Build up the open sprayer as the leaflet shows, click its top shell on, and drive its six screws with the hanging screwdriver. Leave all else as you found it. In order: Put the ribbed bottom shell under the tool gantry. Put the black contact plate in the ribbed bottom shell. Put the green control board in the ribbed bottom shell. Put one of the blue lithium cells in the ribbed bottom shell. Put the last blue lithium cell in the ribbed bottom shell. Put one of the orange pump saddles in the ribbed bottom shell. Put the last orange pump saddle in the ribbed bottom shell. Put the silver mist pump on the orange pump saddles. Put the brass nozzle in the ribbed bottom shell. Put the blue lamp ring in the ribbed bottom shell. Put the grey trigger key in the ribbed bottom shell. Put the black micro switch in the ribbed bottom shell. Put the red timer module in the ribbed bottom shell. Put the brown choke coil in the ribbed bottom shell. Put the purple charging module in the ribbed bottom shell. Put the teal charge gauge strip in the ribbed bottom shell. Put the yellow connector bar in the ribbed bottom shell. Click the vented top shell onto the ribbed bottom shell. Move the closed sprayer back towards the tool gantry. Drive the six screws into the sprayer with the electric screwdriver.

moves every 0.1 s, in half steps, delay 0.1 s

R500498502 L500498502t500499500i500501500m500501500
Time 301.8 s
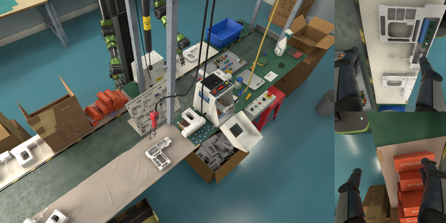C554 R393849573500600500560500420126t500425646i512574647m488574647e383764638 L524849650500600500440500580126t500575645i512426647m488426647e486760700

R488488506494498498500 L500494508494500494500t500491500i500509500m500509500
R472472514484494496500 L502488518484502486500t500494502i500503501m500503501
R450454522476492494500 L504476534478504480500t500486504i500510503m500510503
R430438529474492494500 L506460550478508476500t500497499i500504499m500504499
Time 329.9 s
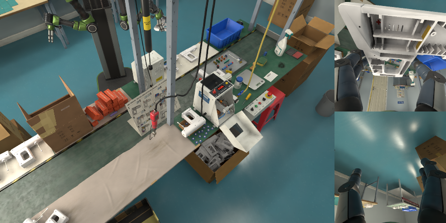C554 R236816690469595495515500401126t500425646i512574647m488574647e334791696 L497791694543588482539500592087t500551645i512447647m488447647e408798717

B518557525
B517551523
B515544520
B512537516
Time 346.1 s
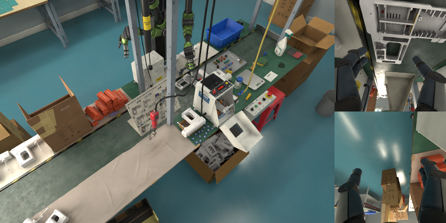C554 R402816638474595483554500416126t500425646i512574647m488574647e489791683 L540861604471592474568501427101t500559646i512441647m488441647e545797717

L540490536506484502500t500488500i500512500m500512500
L568490558514470502500t500489500i500512500m500512500
L587494575518460504500t500489500i500512500m500512500
L597496585522450504500t500489500i500512500m500512500
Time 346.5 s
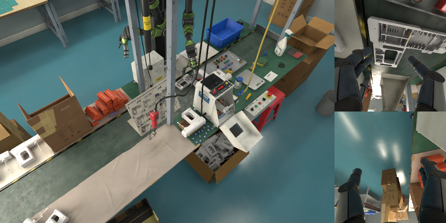C554 R401816638474595483554500416126t500425646i512574647m488574647e489791683 L548860611473593475576505435078t500548646i512453647m488453647e546797721

L601498589524444502500t500488500i500512500m500512500
L601498585526442500500t500488500i500512500m500512500
L599500583526440500500t500488500i500512500m500512500
L595500581524438500500t500488500i500512500m500512500
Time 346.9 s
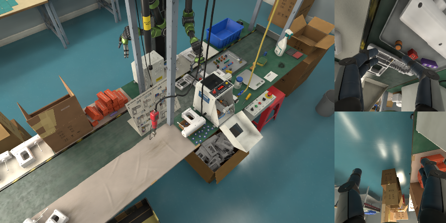C554 R402816638474595483554500416126t500425646i512574647m488574647e489791683 L566859626478596480593514465049t500534646i512467647m488467647e546798727

L593500581522436498500t500487500i500512500m500512500
L593498579522436496500t500488500i500512500m500512500
L593498579522438496500t500493498i500506499m500506499
L595498581520438496500t500497500i500503500m500503500
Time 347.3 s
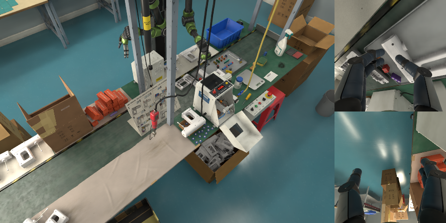C554 R402816638474595483554500416126t500425646i512574647m488574647e489791683 L583860639485598486599516504020t500519646i512481647m488481647e546798728

L597500583520438496500t500494498i500504499m500504499
L599500585518438494500t500486495i500510497m500511497
L599500585516442492500t500498499i500502499m500502499
L591504579514450492500t500505502i500499501m500498501
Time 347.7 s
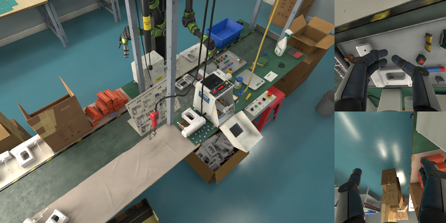C554 R402816638474595483554500416126t500425646i512574647m488574647e489791683 L603860655492599493589511545003t500508642i512489645m488489645e549798726

L582508569510458494500m500496502
L564512554508470494500
L546516540506480496500
L526512524504488496500
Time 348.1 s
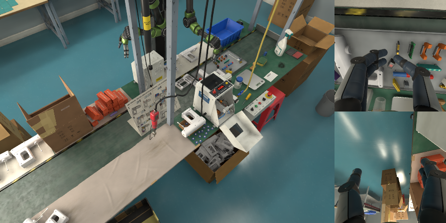C554 R402816638474595483554500416126t500425646i512574647m488574647e489791683 L615862665496600496577506563014t500516645i512485646m488485647e551798724

hold
hold
L500498502500500500500
hold
hold
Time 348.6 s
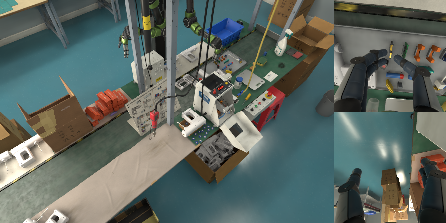C554 R402816638474595483554500416126t500425646i512574647m488574647e489791683 L617863667497600497576504565014t500516645i512485646m488485647e552798724

L498500500
hold
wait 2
L496516502
L494532504
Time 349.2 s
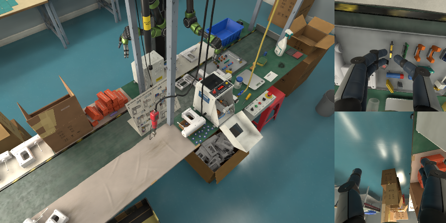C554 R402816638474595483554500416126t500425646i512574647m488574647e489791683 L617863667497600497576504565014t500516645i512485646m488485647e552798724

L494544504
L496540504
L498526502
hold
